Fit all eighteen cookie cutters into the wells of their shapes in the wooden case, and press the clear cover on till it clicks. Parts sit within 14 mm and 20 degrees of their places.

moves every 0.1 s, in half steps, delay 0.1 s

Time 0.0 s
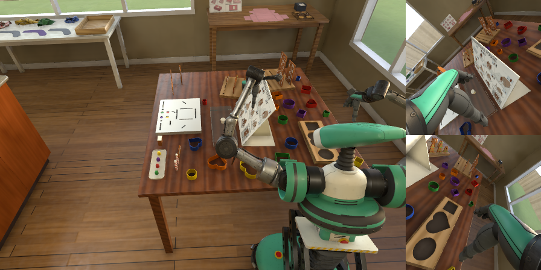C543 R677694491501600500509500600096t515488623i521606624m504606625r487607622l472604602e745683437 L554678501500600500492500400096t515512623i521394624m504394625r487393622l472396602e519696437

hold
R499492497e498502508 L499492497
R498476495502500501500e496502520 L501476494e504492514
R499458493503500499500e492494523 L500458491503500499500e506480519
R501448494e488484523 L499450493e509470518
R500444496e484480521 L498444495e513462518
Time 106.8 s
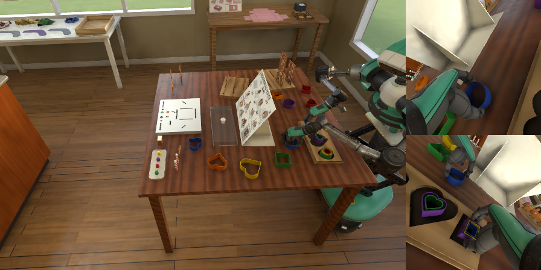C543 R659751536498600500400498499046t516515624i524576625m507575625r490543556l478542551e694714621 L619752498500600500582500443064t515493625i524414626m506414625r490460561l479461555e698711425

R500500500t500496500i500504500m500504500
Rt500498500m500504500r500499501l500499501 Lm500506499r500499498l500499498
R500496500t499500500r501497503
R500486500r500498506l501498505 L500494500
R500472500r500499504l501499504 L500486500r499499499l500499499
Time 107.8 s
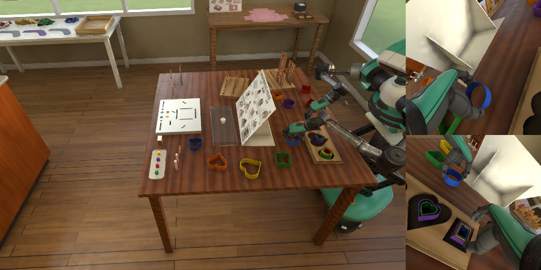C543 R658740539498600499400498498057t515511624i524583625m507583625r490540563l479539558e694710623 L620744498500600500582500443064t515493625i524414626m506414625r490458557l478458551e698708424

R461476595500490500500r500500502e573462581 L564458464500496500500
R458484607500488500500i500501500r500500502e587466580 L586472452498496499500
R456492610500488500500e589468567 L599482444498496499500
R455498612500488500500 L602492443501496498500
R452500613500486500500 L599498446501496498500
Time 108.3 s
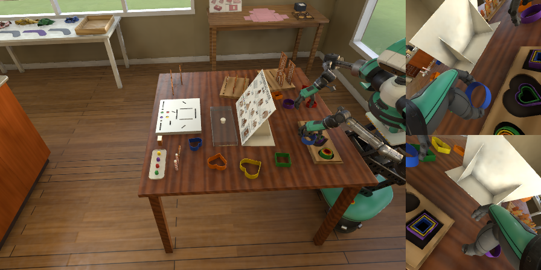C543 R648735564499600499401499488071t515504624i524589625m507589625r490540566l478539560e713701642 L639734487499600500584501446064t515493625i524414626m506414625r490458556l478458551e712703410

R452502613500486500500 L586506452
R454504614500486500500 L567512463499498497500
R453506615500488500500 L541520478
R452508613502488501500 L519524490
R455510607502488501500 L506520497
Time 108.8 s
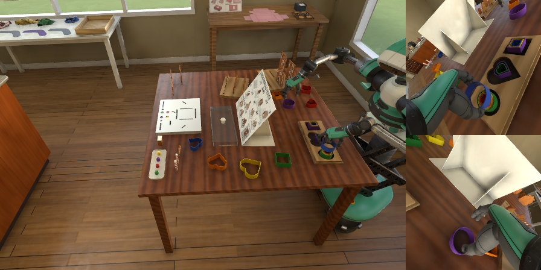C543 R636736596500600499403500475071t515504624i524589625m507589625r490540566l479539560e729695650 L659736476499600500586501448064t515493625i524414626m506414625r490458556l478458551e733698399

R459512600502490501500 L501514498
R466516582
R477520558500496500500 L500502500
R488522532 L501502498
R496522512
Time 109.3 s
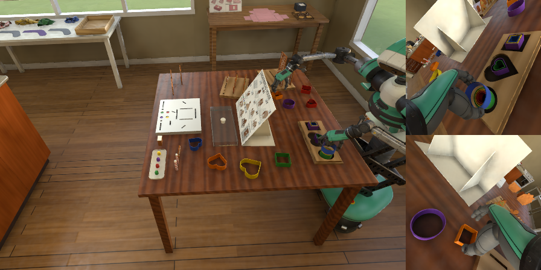C543 R626740620501600499405501467071t515504624i524589625m507589625r490540566l479539560e729695650 L659739476500600500586500448064t515493625i524414626m506414625r490458556l478458551e734698398

R499516502
R500508500
hold
hold
hold
